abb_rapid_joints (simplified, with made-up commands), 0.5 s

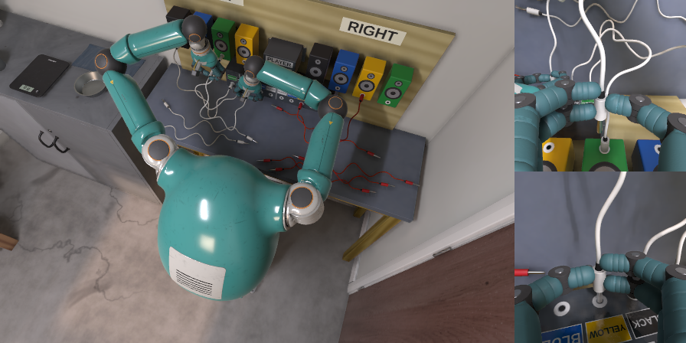R joints 120 30 -72 87 89 -80 -7, 503 119 967, 19 21 -96, -5 98 21, 5, tips 0 -13 129, 12 8 130, -12 10 131. L joints 129 84 -65 115 113 -103 -27, 426 225 1120, 18 -1 -98, 3 100 0, 4, tips 0 12 130, 12 -8 131, -12 -11 132. Torso joints 407. Base. Camera -293 -224 1978, 43 16 -89, 36 -93 1
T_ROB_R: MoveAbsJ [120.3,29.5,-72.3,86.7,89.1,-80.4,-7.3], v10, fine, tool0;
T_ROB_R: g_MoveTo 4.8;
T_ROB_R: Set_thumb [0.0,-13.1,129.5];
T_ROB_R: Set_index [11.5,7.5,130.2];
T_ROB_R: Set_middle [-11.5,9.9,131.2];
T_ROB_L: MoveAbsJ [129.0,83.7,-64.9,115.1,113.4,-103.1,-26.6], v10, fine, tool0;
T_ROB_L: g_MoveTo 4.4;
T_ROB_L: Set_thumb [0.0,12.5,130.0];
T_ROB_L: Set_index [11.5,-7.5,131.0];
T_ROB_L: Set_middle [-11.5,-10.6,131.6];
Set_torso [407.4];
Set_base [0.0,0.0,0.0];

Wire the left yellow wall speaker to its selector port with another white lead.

T_ROB_R: MoveAbsJ [120.1,28.8,-72.2,83.1,89.1,-80.4,-10.3], v30, fine, tool0;
T_ROB_R: g_MoveTo 0.0;
T_ROB_R: Set_thumb [0.0,-2.5,122.9];
T_ROB_R: Set_index [11.5,0.3,126.1];
T_ROB_R: Set_middle [-11.5,-0.5,125.5];
T_ROB_L: MoveAbsJ [128.9,83.7,-64.9,115.0,113.4,-103.1,-26.6], v10, fine, tool0;
T_ROB_L: g_MoveTo 0.0;
T_ROB_L: Set_thumb [0.0,0.9,123.1];
T_ROB_L: Set_index [11.5,1.6,125.8];
T_ROB_L: Set_middle [-11.5,-0.3,126.2];
Set_base [0.1,0.0,0.0];
